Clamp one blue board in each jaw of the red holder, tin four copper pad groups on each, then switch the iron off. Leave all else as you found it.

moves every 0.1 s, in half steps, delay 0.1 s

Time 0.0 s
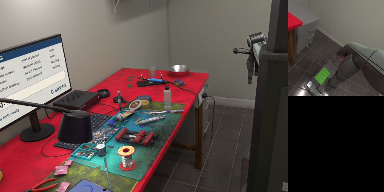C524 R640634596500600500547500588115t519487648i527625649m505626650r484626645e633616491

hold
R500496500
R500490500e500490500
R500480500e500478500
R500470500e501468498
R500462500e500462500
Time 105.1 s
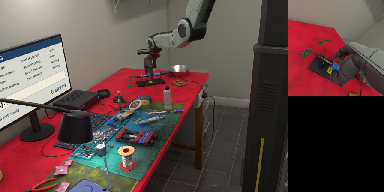C524 R499633636498600500482500598061t515516648i530601652m506591650r487545571e548551534

Ri500511499m499504500
Ri500511498
Ri500511498
Ri500511497
R500496500i501511497
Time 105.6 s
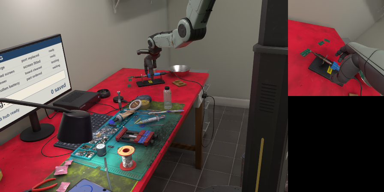C524 R499633636498600500482500598071t515517648i530619650m505596650r487545571e548551534

R500490500i501511496
R501480498i501511496
R504466498i501511496
R514462495i501510495
R528464488500498500500i500509496
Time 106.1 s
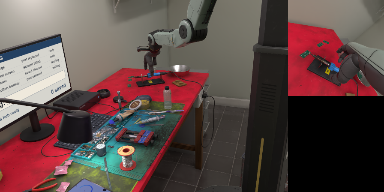C524 R500627636498600500482499598080t515517648i531637644m505596650r487545571e548552532

R548472478499496502500i500507496
R570484469499494502500i500507496
R586496463500492500500i501504497
R593504461500492500500i501504497
R595508460500494503500i501504497
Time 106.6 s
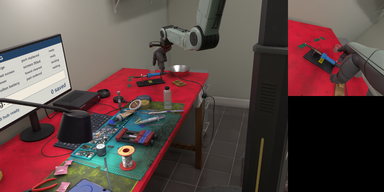C524 R517622629497600501477499597084t515517648i532644641m505596650r487545571e558558521

R597508459500494503500
R596510456500492500500
R596512456500492500500
R593516457500492500500
R593518457500492500500
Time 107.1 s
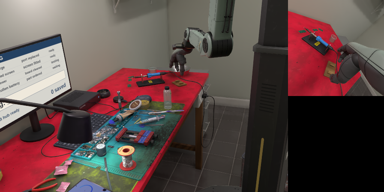C524 R544625617495600501470497595083t515517648i532643641m505596650r487545571e568562505

R593520457500492500500
R592522455500492500500
R590526454501492498500
R590530454501492498500
R587532455500490500500
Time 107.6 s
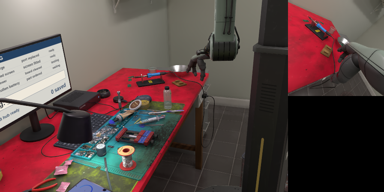C524 R569631604494600503462495592083t515517648i532643641m505596650r487545571e570563494

R586538453498490499500
R582544455500488497500
R577550455500486497500
R570558454498486496500
R562568456498484496500
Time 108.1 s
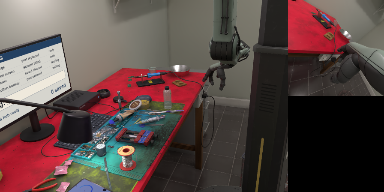C524 R592642592494600503452495587083t515517648i532643641m505596650r487545571e572563495

R551576460499482494500
R539584464497482493500
R526584467497482493500
R516574475497484493500
R509558481496486495500
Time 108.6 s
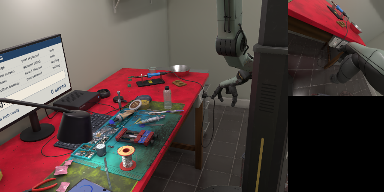C524 R603664581497600501438497578083t515517648i532643641m505596650r487545571e580562503

R505540489498490496500
R502522494
hold
hold
hold
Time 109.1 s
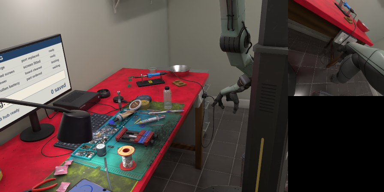C524 R604672579499600500434500575083t515517648i532643641m505596650r487545571e585560509

hold
Ri499505497
Ri500505497
hold
Ri501504497
